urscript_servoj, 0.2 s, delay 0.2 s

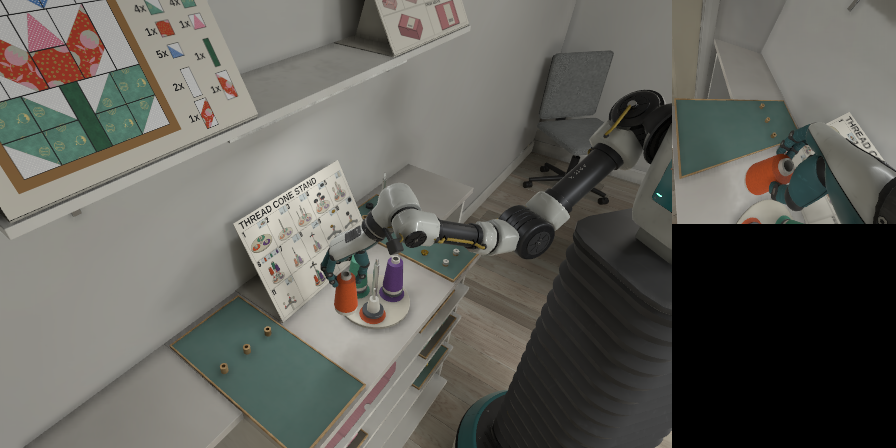R joints 43 -7 69 -16 -76 16, 652 -203 227, 0 0 -100, 97 -25 0, 36, tips 14 20 124, 24 71 126, 6 72 125, -10 43 56, -22 42 51. Torso joints 458. Base. Camera 877 491 941, -22 -76 -61, -96 27 1
servoj([0.7439, -0.1145, 1.2062, -0.2763, -1.3284, 0.2800])
rq_move(159)
set_thumb([0.014, 0.020, 0.124])
set_index([0.024, 0.071, 0.126])
set_middle([0.006, 0.072, 0.125])
set_ring([-0.010, 0.043, 0.056])
set_little([-0.022, 0.042, 0.051])
set_torso([0.458])
set_base([0.000, 0.000, 0.0000])

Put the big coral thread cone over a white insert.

servoj([0.7452, -0.1151, 1.2046, -0.2769, -1.3282, 0.2803])
rq_move(198)
set_thumb([0.016, 0.034, 0.121])
set_index([0.023, 0.063, 0.123])
set_middle([0.006, 0.065, 0.123])
set_ring([-0.010, 0.044, 0.056])
set_little([-0.021, 0.041, 0.051])
set_base([-0.051, -0.046, 0.0412])
